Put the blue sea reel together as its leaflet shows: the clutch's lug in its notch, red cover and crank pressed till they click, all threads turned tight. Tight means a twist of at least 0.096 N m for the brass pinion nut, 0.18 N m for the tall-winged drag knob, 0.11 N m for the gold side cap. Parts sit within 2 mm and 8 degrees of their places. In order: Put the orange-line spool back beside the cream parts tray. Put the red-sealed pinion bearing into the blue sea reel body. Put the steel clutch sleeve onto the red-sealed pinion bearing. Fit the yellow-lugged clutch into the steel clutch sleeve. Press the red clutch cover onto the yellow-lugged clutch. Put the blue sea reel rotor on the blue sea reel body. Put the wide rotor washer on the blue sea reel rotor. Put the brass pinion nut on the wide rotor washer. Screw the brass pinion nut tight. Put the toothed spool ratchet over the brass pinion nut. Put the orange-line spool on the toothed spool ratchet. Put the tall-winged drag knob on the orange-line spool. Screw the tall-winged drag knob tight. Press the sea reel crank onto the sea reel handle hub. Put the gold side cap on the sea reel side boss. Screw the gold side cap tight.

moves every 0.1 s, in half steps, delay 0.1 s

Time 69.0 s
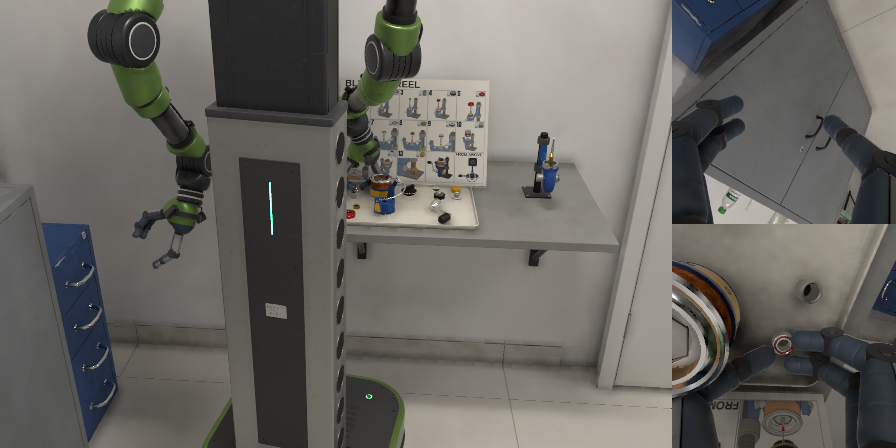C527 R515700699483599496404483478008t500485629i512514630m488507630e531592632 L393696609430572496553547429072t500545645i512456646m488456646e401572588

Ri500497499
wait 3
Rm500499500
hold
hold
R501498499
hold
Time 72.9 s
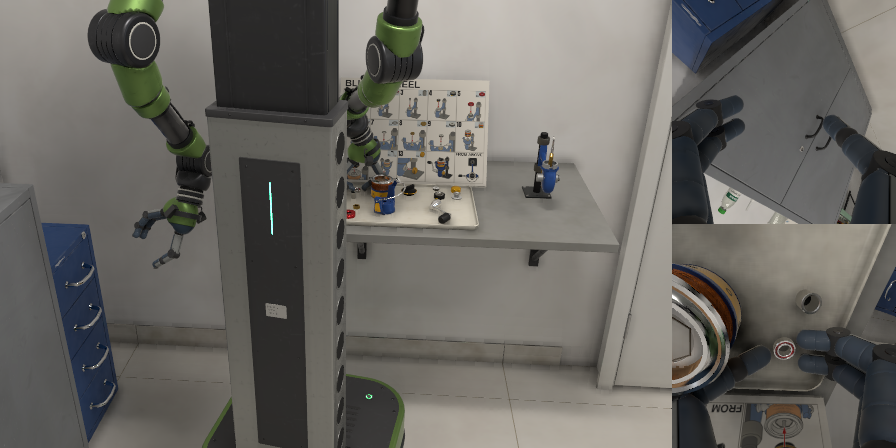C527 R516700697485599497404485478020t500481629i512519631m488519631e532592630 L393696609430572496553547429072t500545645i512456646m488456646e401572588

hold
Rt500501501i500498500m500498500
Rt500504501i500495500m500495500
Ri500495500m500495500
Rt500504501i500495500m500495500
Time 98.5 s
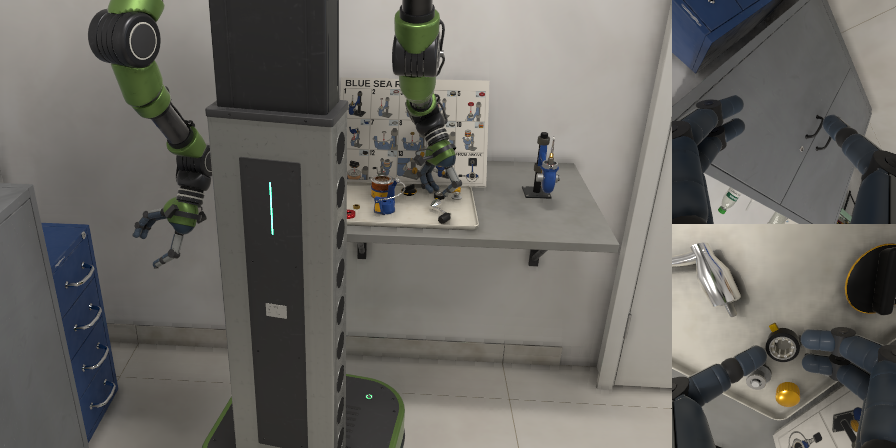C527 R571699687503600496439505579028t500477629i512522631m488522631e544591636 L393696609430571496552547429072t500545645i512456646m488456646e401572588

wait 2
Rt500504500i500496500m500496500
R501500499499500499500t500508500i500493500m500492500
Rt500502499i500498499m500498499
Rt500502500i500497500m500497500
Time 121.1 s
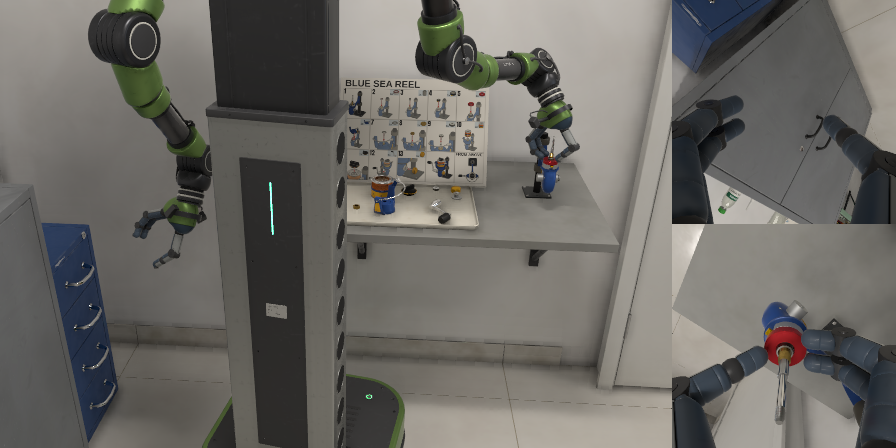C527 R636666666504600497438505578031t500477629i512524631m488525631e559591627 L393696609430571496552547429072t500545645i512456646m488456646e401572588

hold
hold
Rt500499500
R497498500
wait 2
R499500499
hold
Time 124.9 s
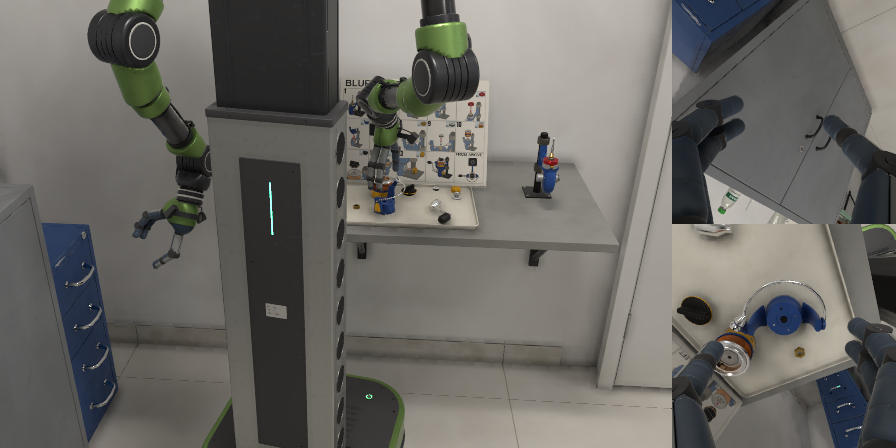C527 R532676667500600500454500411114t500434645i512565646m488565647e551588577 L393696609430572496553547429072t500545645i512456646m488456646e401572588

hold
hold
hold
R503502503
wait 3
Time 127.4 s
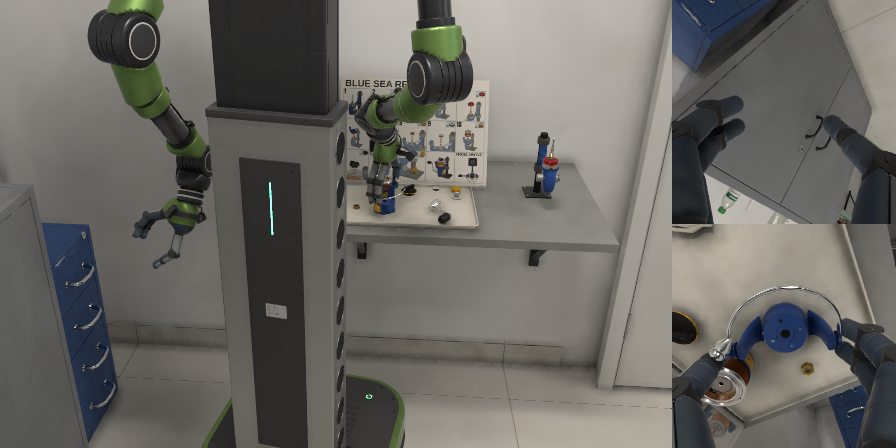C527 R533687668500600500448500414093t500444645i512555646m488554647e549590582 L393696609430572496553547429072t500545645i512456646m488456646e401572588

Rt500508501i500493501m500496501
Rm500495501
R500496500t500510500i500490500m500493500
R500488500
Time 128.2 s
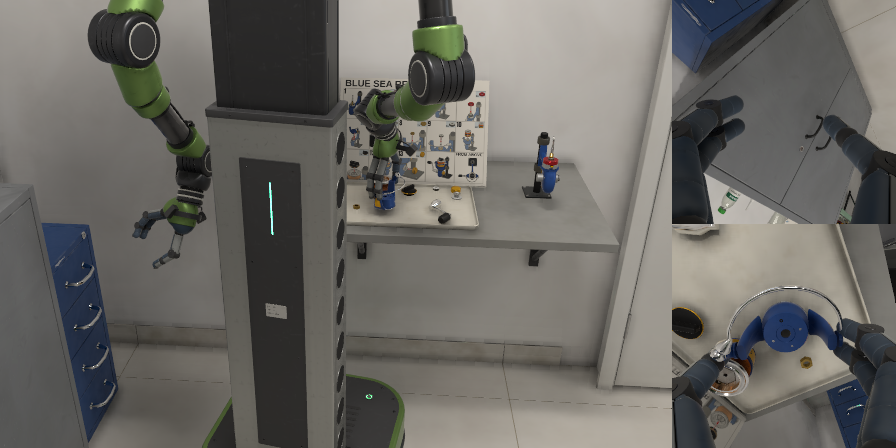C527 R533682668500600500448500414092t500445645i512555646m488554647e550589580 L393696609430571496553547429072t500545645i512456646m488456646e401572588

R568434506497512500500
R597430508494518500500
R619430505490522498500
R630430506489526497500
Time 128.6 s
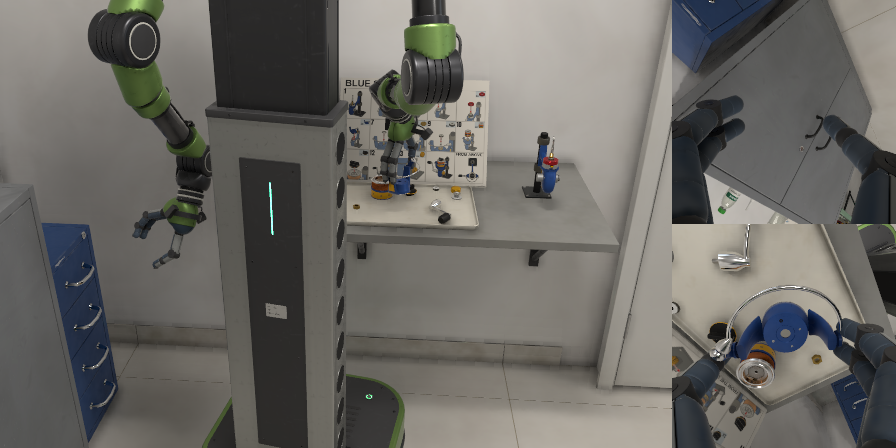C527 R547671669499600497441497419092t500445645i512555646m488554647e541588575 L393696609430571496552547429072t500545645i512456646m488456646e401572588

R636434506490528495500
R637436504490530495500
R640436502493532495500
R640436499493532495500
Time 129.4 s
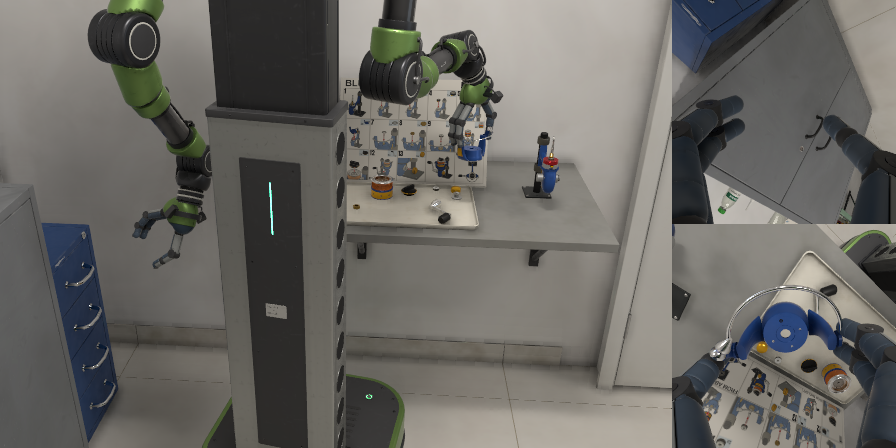C527 R592649669500600491416495445092t500445645i512555646m488554647e528593594 L393696609430572496552547429072t500545645i512456646m488456646e401572588

R639438492507532496500
R641438490509530498500
R636442489509528498500
R632448487509524498500
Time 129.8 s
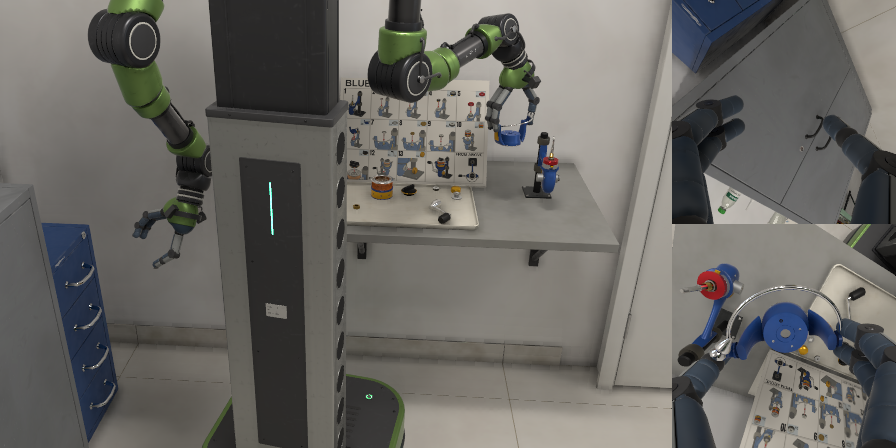C527 R615639668499600496408498461092t500445645i512555646m488554647e536594607 L393696609430571496552547429072t500545645i512456646m488456646e401572588

R618460487507520499500
R602472487504516499500
R577488489504512499500
R550504492501508499500
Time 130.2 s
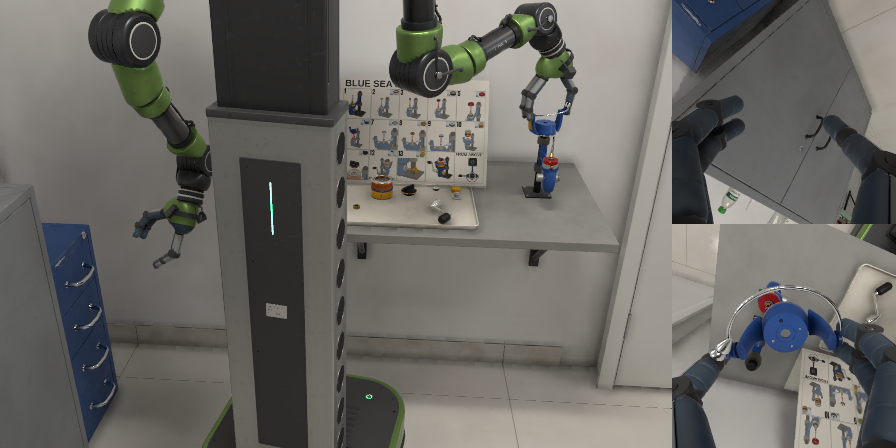C527 R633634667499600500404499471092t500445645i512555646m488554647e546594615 L393696609430571496552547429072t500545645i512456646m488456646e401572588

R526512495
hold
hold
hold
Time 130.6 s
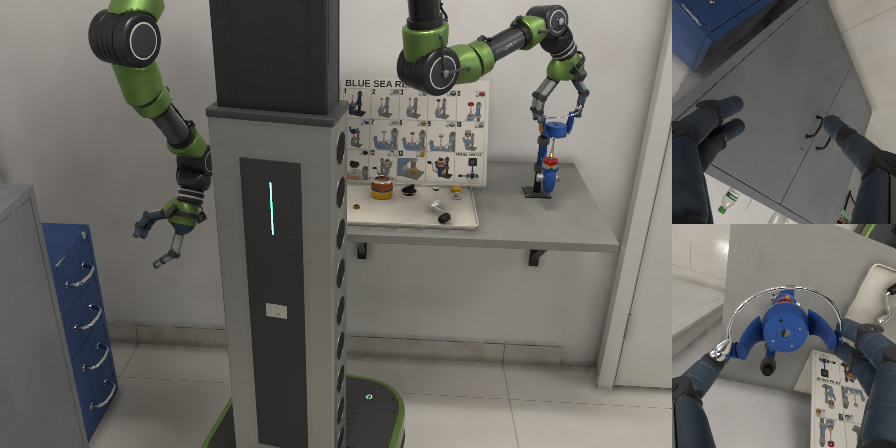C527 R637636666499600500404500472092t500445645i512555646m488554647e548594616 L393696609430571496552547429072t500545645i512456646m488456646e401572588

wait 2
R499502501
R499506501
R499512501
R499520501
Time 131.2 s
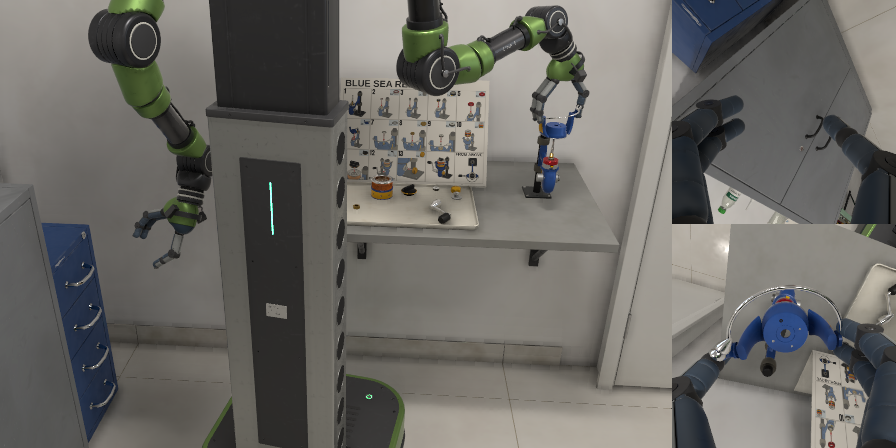C527 R637636666499600500404500472092t500445645i512555646m488554647e548594616 L393696609430571496552547429072t500545645i512456646m488456646e401572588

R500528500
R500534500
R499532499
R500530500
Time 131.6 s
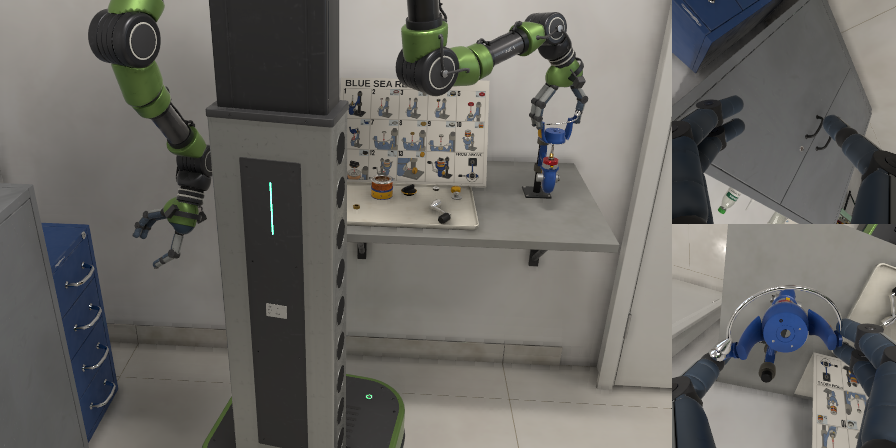C527 R637641666499600500404500472092t500445645i512555646m488554647e548594616 L393696609430571496552547429072t500545645i512456646m488456646e401572588

R499532499
R500538500
R499542499
R500540500
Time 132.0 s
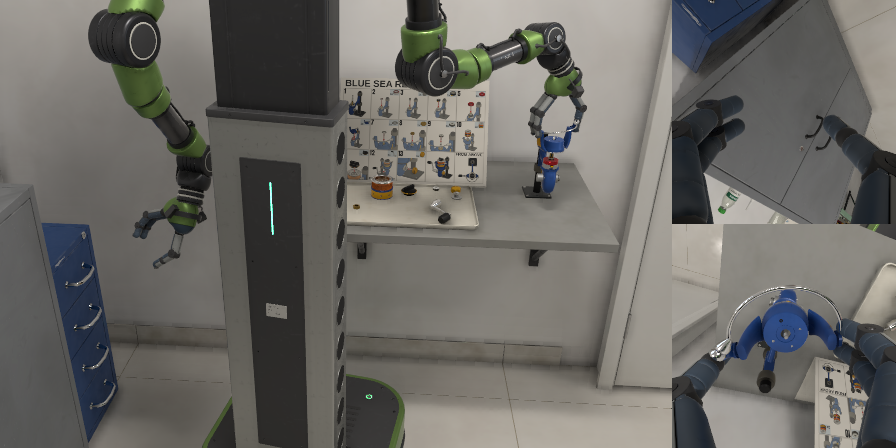C527 R637647666499600500404499472092t500445645i512555646m488554647e547594615 L393696609430571496552547429072t500545645i512456646m488456646e401572588

R500536500
R497528500
R499520501
R497516500
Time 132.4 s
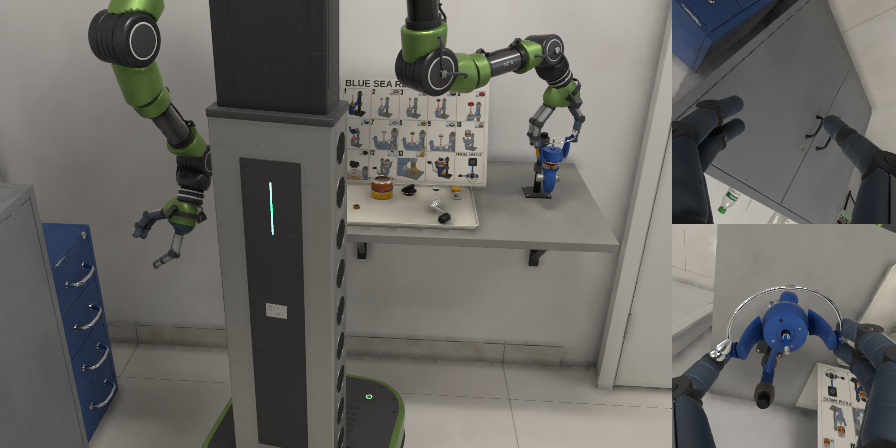C527 R637653666499600500404499472092t500445645i512555646m488554647e547594615 L393696609430571496552547429072t500545645i512456646m488456646e401572588

R500512500
R500510500
R500510500
R499512499
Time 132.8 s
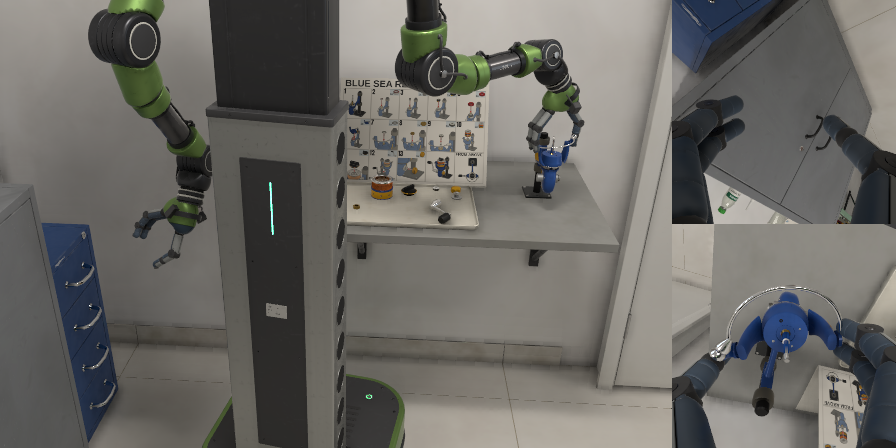C527 R637655666499600500404500472092t500445645i512555646m488554647e547594615 L393696609430571496552547429072t500545645i512456646m488456646e401572588

R500510500
R500508500
hold
hold
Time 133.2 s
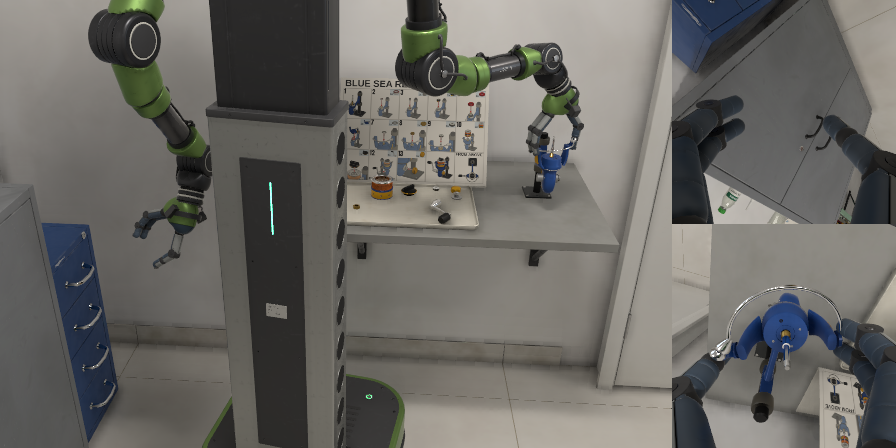C527 R637657666500600500404500472092t500445645i512555646m488554647e548594616 L393696609430571496552547429072t500545645i512456646m488456646e401572588

hold
Rt500505500i500495500m500497500
Rt500501500i500500501m500500501
Rt500498500i500502500m500501500
Rt500497500i500503500m500502500
Rt500496500i500503500m500503500
Rt500492500i500507500m500508500
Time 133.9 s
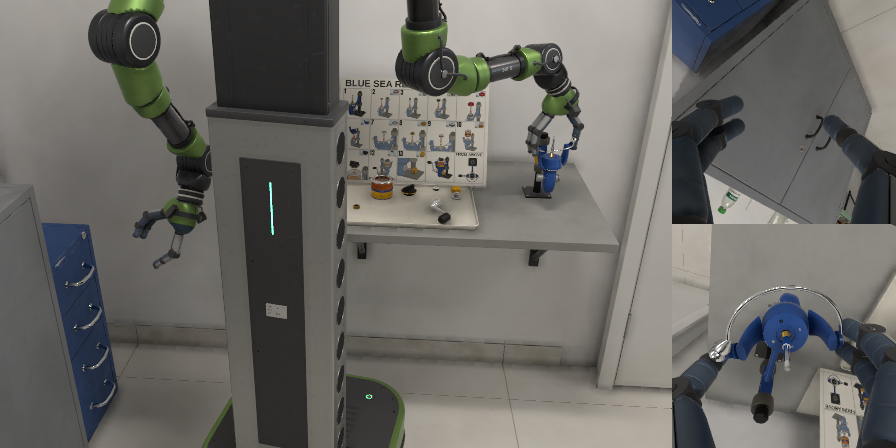C527 R637657666499600500404500472098t500442645i512558646m488556647e548594616 L393696609430571496552547429072t500545645i512456646m488456646e401572588

Rt500494500i500505500m500507500
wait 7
R499498499
hold
hold
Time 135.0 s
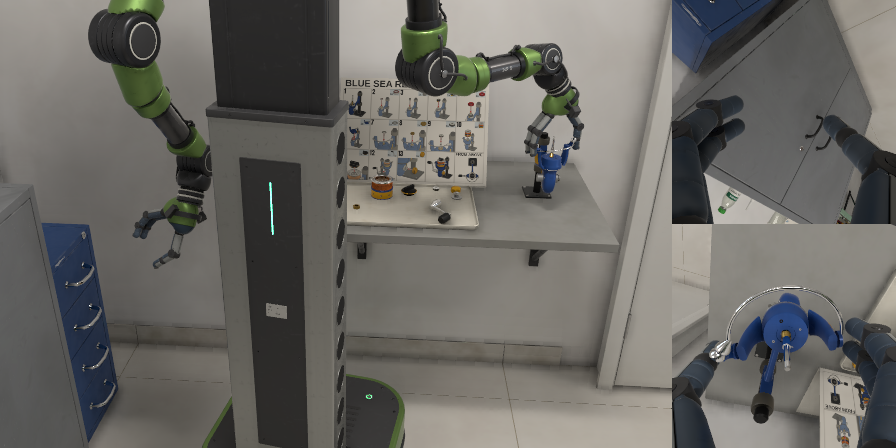C527 R637657666499600500404500472109t500436645i512563647m488563647e547594615 L393696609430571496552547429072t500545645i512456646m488456646e401572588

hold
R499482499t500505500i500496500m500497500
R497464500t500513500i500488500m500489500
R491444502i500488500m500489500
R476440509500498500500t500512500i500488500m500489500
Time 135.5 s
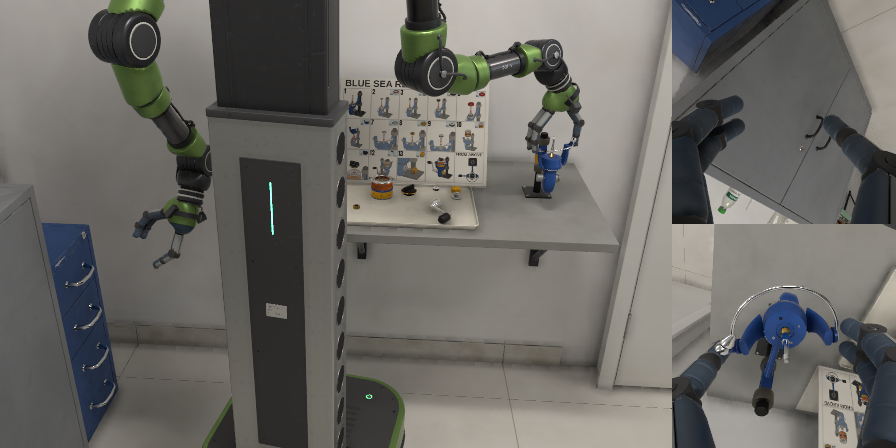C527 R636652666500600500404500472091t500446645i512553647m488554647e547594615 L393696609430571496552547429072t500545645i512456646m488456646e401572588

R441472522500492500500t500505499i500488496m500489499
R407516534500486500500t500498500i500488492m500489495
R384554542500482500500i500487486m500488490
R376572546500480500500i500488487m500487485
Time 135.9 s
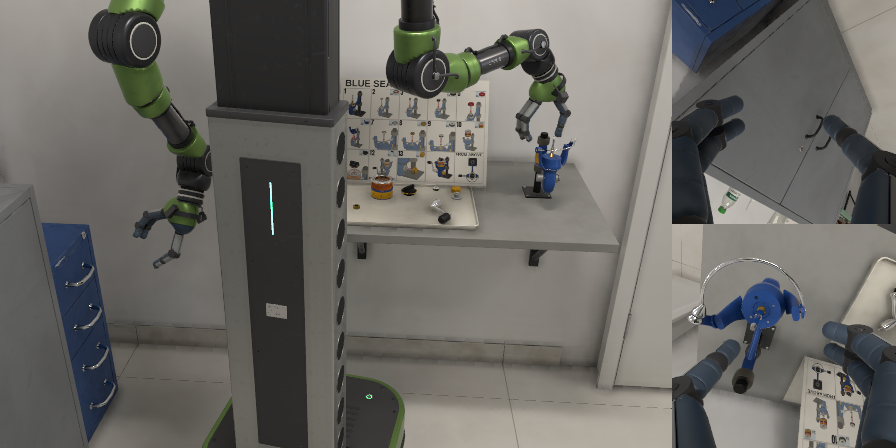C527 R624652671500600500406500466074t500448645i512537639m488540642e540595611 L393696609430571496552547429072t500545645i512456646m488456646e401572588

R376582546500476500500i500489492m500489488
R379586546501474501500i500489497m500489493
R383592545501474501500i500489499m500490498
R386596542501476501500i500489500m500488500
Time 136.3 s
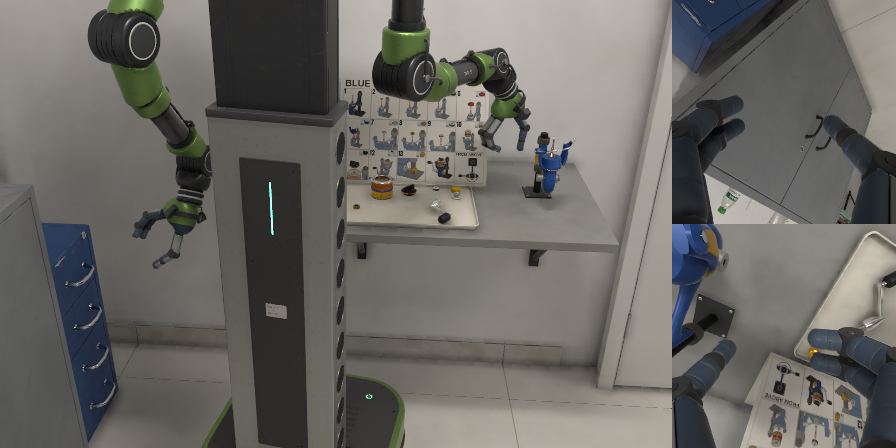C527 R601668679500600500412500452060t500446645i512522631m488524631e534594604 L393696609430571496553547429072t500545645i512456646m488456646e401572588

R395596539501478501500t500507500i500499499m500499499
R407596534501480501500t500520499i500496497m500495497
R425588528501484501500t500507500i500497500m500496500
R445578520503488500500t500509490m500496501
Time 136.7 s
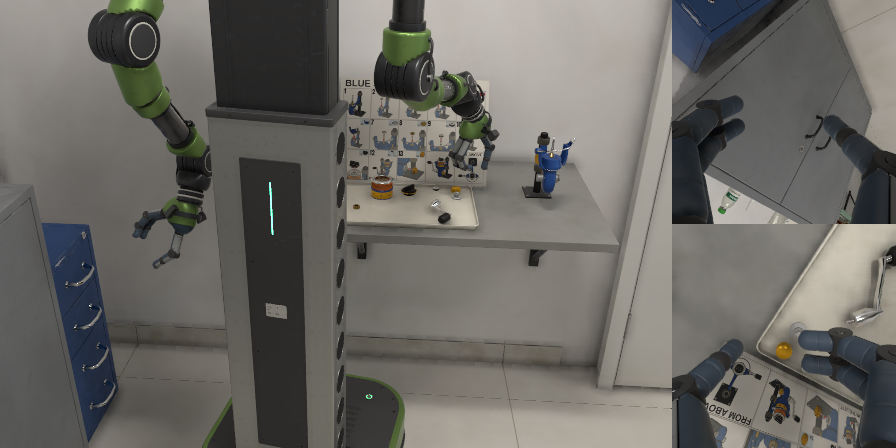C527 R587682684500600499418500443042t500459645i512518629m488519629e536594603 L393696609430572496553547429072t500545645i512456646m488456646e401572588

R467562511503492500500t500508485m500497502
R484546506t500510486
R494526503t500510492m500499500
R497512500t500510497
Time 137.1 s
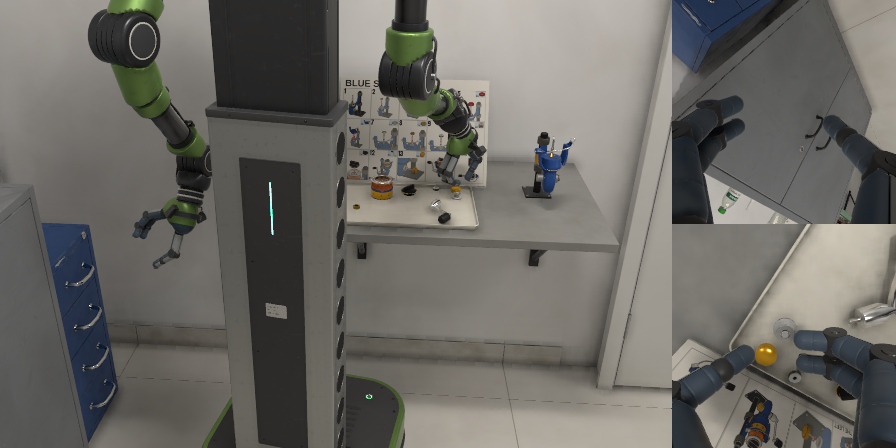C527 R583691686500600500420500440030t500469630i512516630m488517631e537594606 L393696609430572496553547429072t500545645i512456646m488456646e401572588

Rt500511499
Rt500504498i500497499m500497499
Rt500511493i500491495m500491495
Rt500505500i500501500m500501500
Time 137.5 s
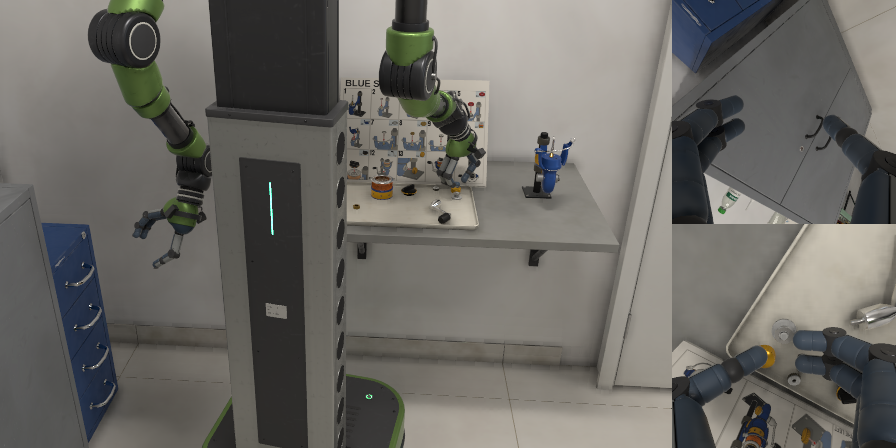C527 R582691686500600501420500440017t500479627i512513629m488514629e537594606 L393696609430571496553547429072t500545645i512456646m488456646e401572588

R501508501t500506499i500498499m500498499
R501520501497498500500t500498503i500505502m500504502
R500530503t500499502i500503502m500503502
R500534503
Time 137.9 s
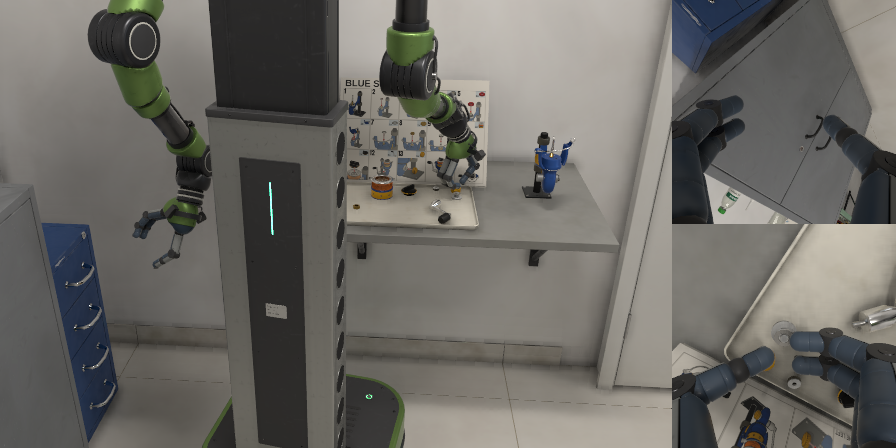C527 R583694686500600500420500440015t500482628i512515630m488515630e538595608 L393696609430572496553547429072t500545645i512456646m488456646e401572588

R500530503500500500500m500502501
R500522500
R500512500
hold
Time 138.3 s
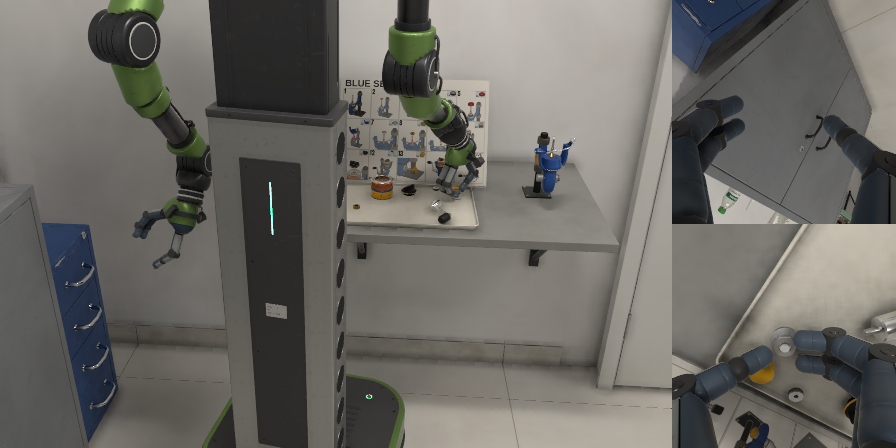C527 R582698686500600500420500440017t500482629i512516631m488516631e539595610 L393696609430571496552547429072t500545645i512456646m488456646e401572588

hold
hold
R501502499t500504500i500496500m500496500
Rt500505500i500495500m500495500
Rt500505500i500495500m500495500
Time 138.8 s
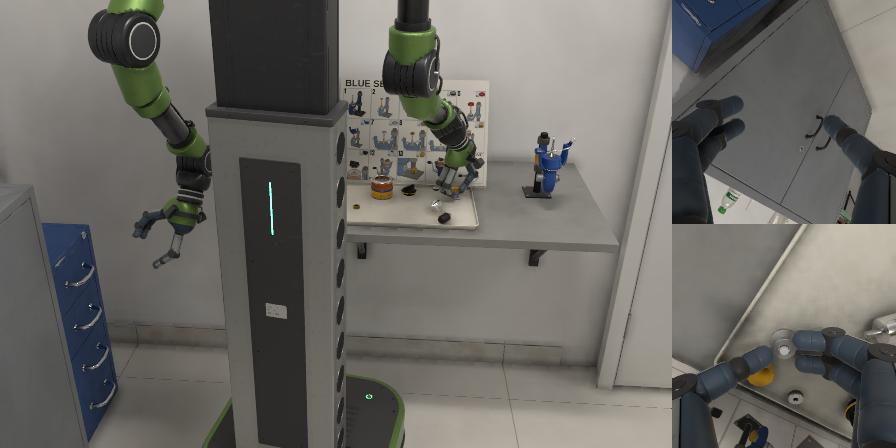C527 R583698686500600500420500440012t500485629i512513631m488514631e539595610 L393696609430571496553547429072t500545645i512456646m488456646e401572588

Rt500505500i500495500m500495500
Rt500499500i500499500m500498500
Rt500501499i500499499m500499499
Rt500502498i500498498m500498498
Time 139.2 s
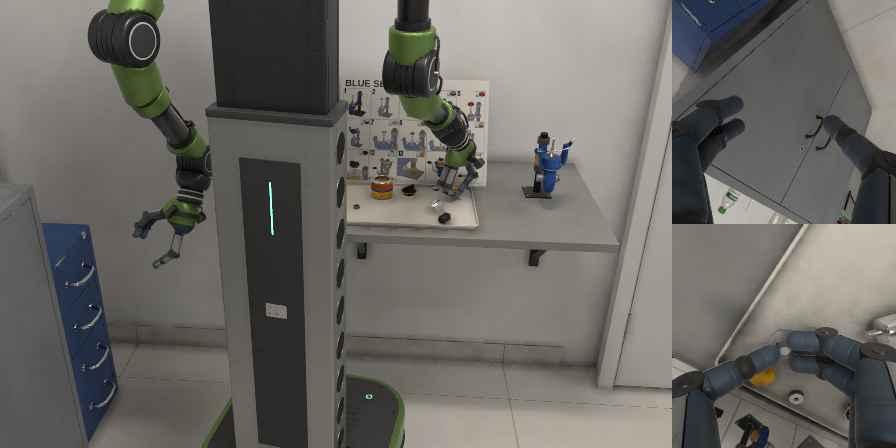C527 R583698686500600500420500440007t500487629i512510631m488511631e539595610 L393696609430572496553547429072t500545645i512456646m488456646e401572588

hold
Rt500503499
R500500500
hold
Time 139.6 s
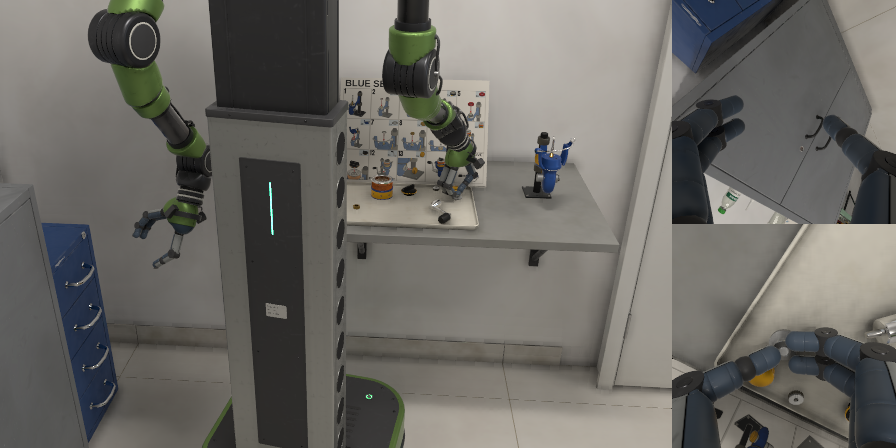C527 R583698686500600500420500440004t500489628i512510630m488511630e539595610 L393696609430572496553547429072t500545645i512456646m488456646e401572588

R500498500
hold
R500496500
hold
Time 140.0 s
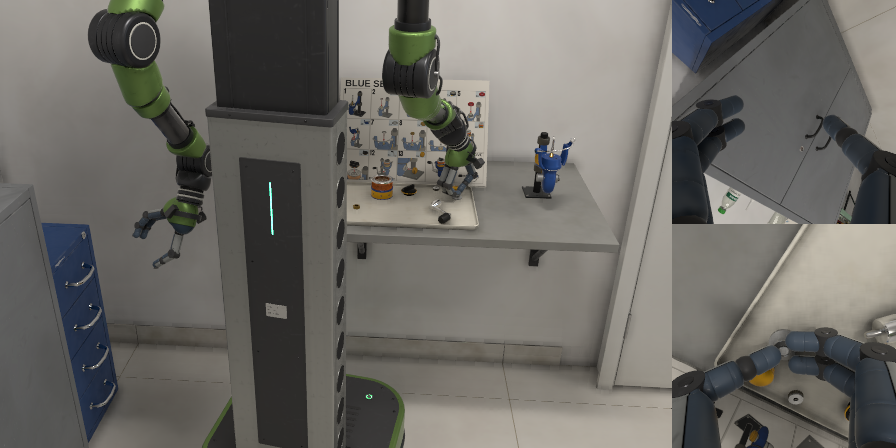C527 R583698686500600500420500440004t500489628i512510630m488511630e539595610 L393696609430571496552547429072t500545645i512456646m488456646e401572588

R500494500
R500492500
R500490500
R500486500
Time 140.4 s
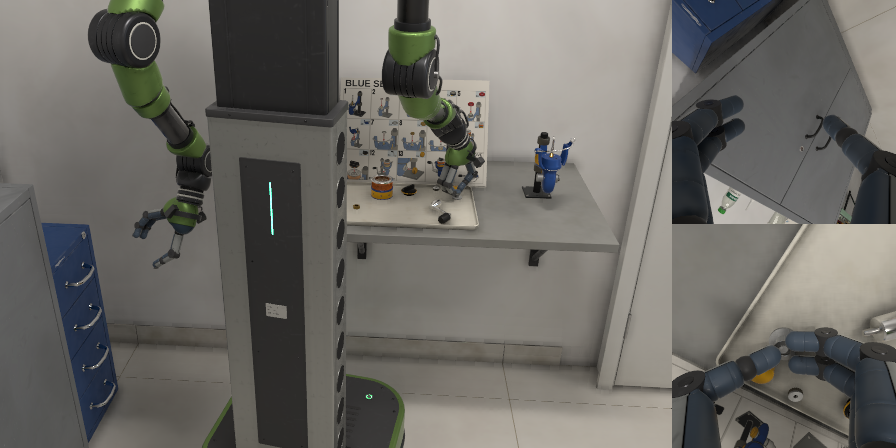C527 R582697686500600500420500440004t500489628i512510630m488511630e539595609 L393696609430571496552547429072t500545645i512456646m488456646e401572588

R503480500500502500500
R504470499500508500500
R510460496500516500500
R522446491501530499500
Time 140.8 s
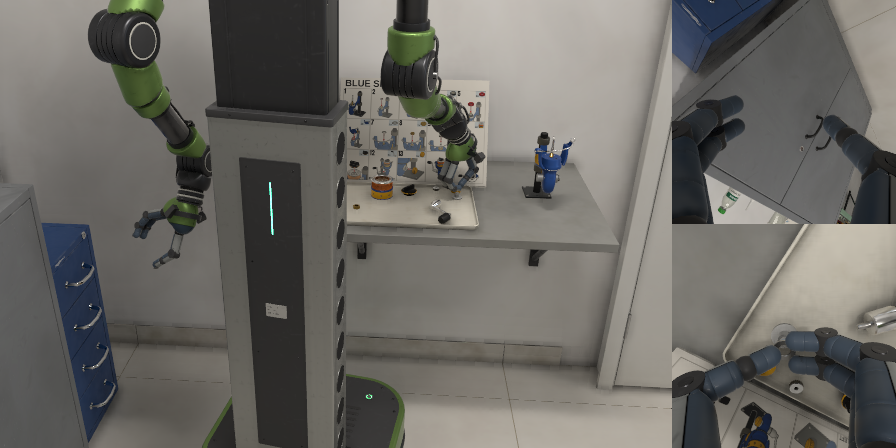C527 R583693686500600500418500443004t500489628i512510630m488511630e538595607 L393696609430571496552547429072t500545645i512456646m488456646e401572588

R535432487501544499500
R552418480503562497500
R563412474502578496500
R573412471499588496500
